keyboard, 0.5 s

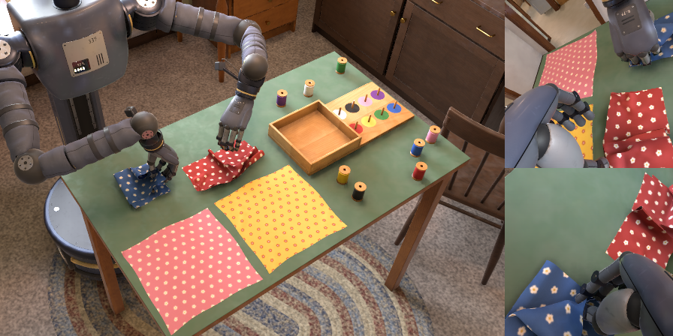R -231 1279 1084, -32 92 -24, 75 40 52, 0, tips 14 43 123, 23 53 126, 4 55 125, -13 55 123, -28 55 109. L -13 1177 1141, 0 100 0, 48 0 88, 50, tips 15 -14 124, 21 -79 126, 4 -79 126, -13 -80 121, -27 -81 110. Base. Camera 1310, 3 75 66, 100 -4 0

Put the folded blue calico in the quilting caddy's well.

R> z25 thumb -1 -12 2 index 0 12 0 middle 0 8 1 ring 1 5 -2 little 1 8 0 L> x1
